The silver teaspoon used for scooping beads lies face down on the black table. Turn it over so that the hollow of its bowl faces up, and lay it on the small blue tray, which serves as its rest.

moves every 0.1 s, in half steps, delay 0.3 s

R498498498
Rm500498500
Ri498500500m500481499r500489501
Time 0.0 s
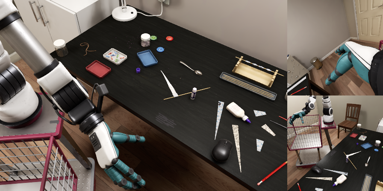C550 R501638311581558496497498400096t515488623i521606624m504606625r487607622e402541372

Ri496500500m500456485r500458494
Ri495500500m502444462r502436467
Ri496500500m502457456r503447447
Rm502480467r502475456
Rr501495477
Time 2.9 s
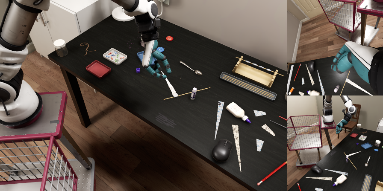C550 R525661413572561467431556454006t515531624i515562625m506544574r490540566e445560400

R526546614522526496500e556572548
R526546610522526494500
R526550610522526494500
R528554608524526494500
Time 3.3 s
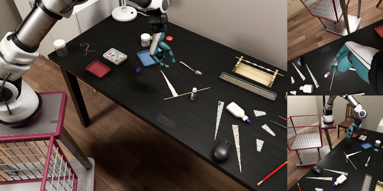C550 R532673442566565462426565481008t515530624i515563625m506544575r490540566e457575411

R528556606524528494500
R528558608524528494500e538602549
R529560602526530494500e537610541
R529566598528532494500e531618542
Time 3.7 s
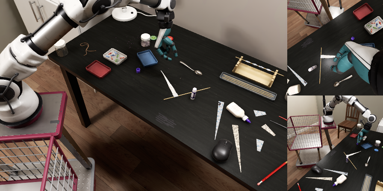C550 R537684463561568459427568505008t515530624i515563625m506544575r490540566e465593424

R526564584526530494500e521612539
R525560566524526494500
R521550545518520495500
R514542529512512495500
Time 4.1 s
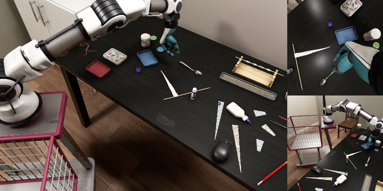C550 R543699484553574459433566534008t515530624i515563625m506544575r490540566e472617433

R509528509506506498500
R506514502e506532500
R502504498
R500500496
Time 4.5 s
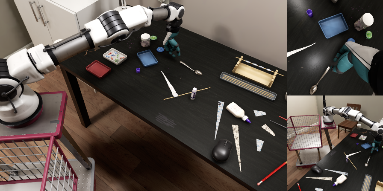C550 R546709491550577460439564547008t515530624i515563625m506544575r490540566e472630438

hold
hold
hold
hold
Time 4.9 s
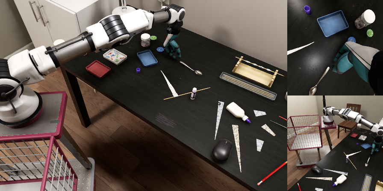C550 R547710492550577460439564547008t515530624i515563625m506544575r490540566e473632438

R498494496
R498492494
R496492494
hold
R498494498
hold
R498496498
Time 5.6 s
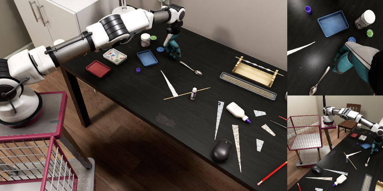C550 R547709491550577460439564547008t515530624i515563625m506544575r490540566e473631437

R500498496
R502500494
R503502492
R503502492
R501502492
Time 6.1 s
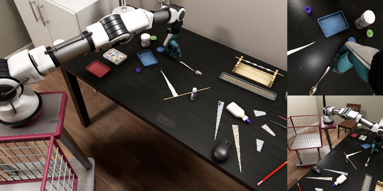C550 R547710491550577460439564547008t515530624i515563625m506544575r490540566e473631437

R502502494
R504502494
R503502492
R503500492
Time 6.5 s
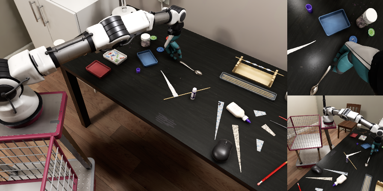C550 R548711490550577460439564547008t515530624i515563625m506544575r490540566e474633436

R503500492
R504502494
R503502492
R502504494
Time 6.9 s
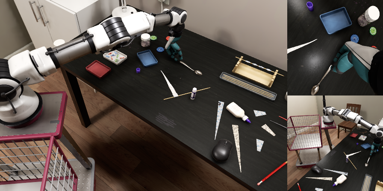C550 R549712489550577460439564547008t515530624i515563625m506544575r490540566e474634436

R500506496
R496508498
R498506498
R498494496
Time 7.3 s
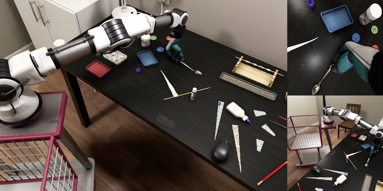C550 R550714488550577460439564547008t515530624i515563625m506544575r490540566e474636436

Ri499504502
Ri499505502
R498496498i499502501
hold
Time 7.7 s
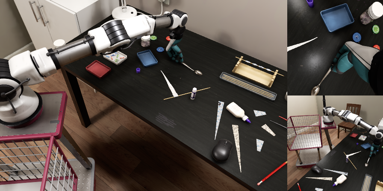C550 R550714488550577460439564547008t515530624i515562625m506544575r490540566e474636436

Ri499503500
R502498496
R507498491502500498500
R513498487i499504501
R517498483
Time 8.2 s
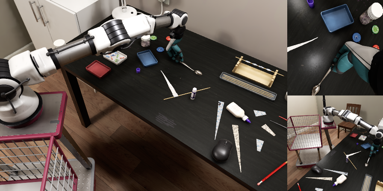C550 R550714488550577460439564547008t515530624i515562625m506544575r490540566e474636436

R515498485
R511498487i499504501
R505498492i499504501
Ri499505501
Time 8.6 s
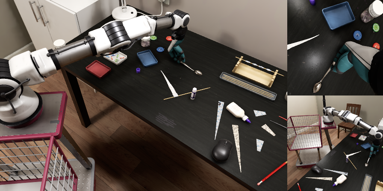C550 R554714485551577461440564548008t515530624i515562625m506544575r490540566e474639436

hold
R498500496t500505500i500497501
Ri500496500
Ri500495500
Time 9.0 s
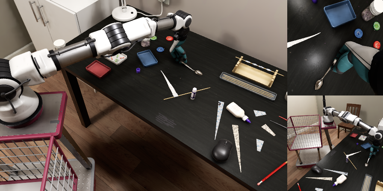C550 R555714485551577461440564548008t515530624i515563625m506544575r490540566e474640436

Rt500504500i501494500
Rt500502499i500497499
Rt501506498i501495498m500500497r500500497
hold
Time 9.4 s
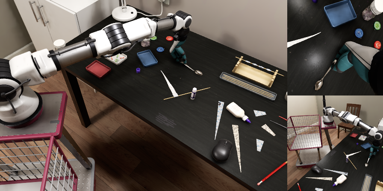C550 R555714484551577461440564547002t515533625i516558626m506544575r490540566e474640436

Rt501508498i501494498m500500497r500500497
Ri501495499m500500497r500500497
hold
Rt501506499m500500497r500500497
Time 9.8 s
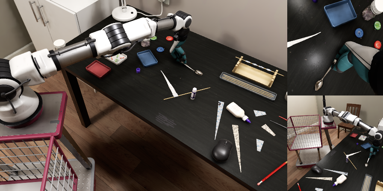C550 R555715484551576461440565547000t515535624i516556625m506544572r490540564e474640436

hold
Rm500500497r500501498
hold
R496496498
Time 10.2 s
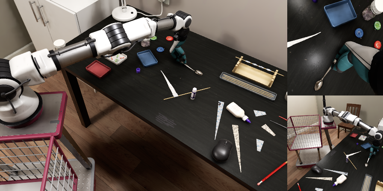C550 R555714484551576461440565547000t515535624i516556625m506544569r490540560e474640436

hold
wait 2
R498488496
R500478494
R501458492
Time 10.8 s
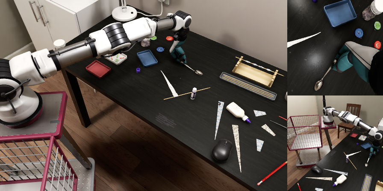C550 R555714485551576461440565547000t515535625i516556625m506544567r490541559e474640436

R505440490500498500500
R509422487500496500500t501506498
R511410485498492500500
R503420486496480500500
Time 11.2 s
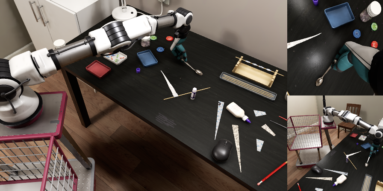C550 R556707484551576461440565547000t515537624i517554625m506544567r490541559e474636435

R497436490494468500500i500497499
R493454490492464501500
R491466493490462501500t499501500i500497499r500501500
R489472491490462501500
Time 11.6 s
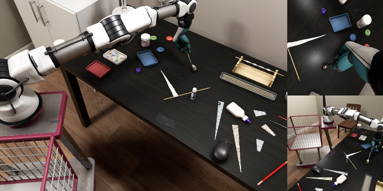C550 R558691482556575467434566536000t516540623i517553624m506544567r490541559e474627434

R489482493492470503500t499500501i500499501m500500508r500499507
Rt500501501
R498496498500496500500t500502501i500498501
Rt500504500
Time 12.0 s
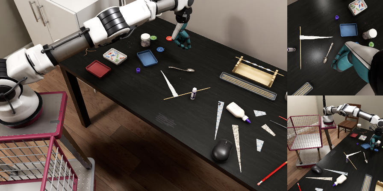C550 R557686481563574478426566512000t515539624i516553625m506543570r490541562e474620431

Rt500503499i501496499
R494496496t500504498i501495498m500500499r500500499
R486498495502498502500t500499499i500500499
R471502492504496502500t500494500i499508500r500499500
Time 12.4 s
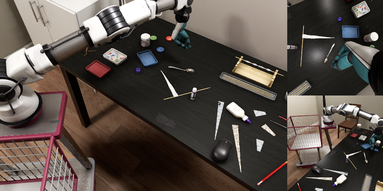C550 R557686481563574479426566511000t515540625i516552626m506544574r490540566e474619430

R451512490504494504500t500491500i498511500m500500501r500500501
R433526485506494504500i499510500m500500501
R418550482508492505500i499506500
R418570482511492507500
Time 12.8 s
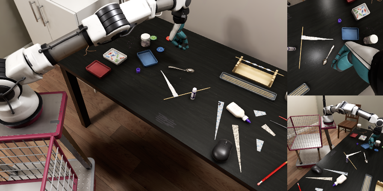C550 R551687480563575482425565511000t515535624i516557625m506544574r490540566e475612424

R437580485509492507500
R461576487506494506500
R483560491504496504500
R498542494
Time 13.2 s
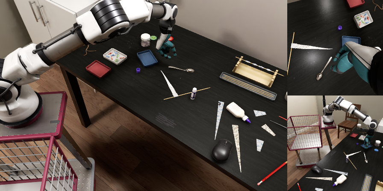C550 R535702478561579490422562510007t515531624i515563625m506544575r490540566e476604413

R502522496
R502510498
R500502498
hold
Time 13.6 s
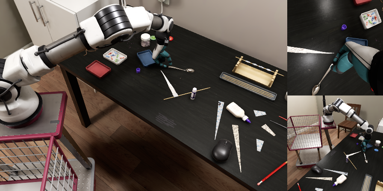C550 R534713477560580492421560510008t515531624i515563625m506544575r490540566e478609413

hold
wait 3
R500494500
hold
R500496498
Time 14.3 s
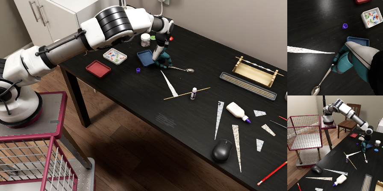C550 R534713477560580492421560510008t515531624i515563625m506544575r490540566e478609413

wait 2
R502498498
R506502500
R514502499
R518500497
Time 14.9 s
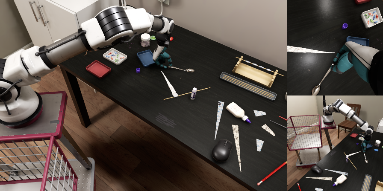C550 R534713477560580492421560510008t515531624i515563625m506544575r490540566e478610413

R518498497
R516498497
R510496497
R506496498i500502501
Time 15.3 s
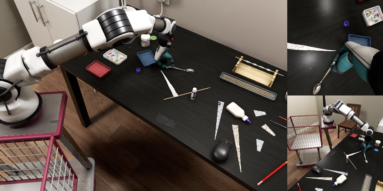C550 R538714476560580492421560510007t515531624i515562625m506544575r490540566e479613413

hold
Ri500502501
Rt500504500i500496500
Ri500495500
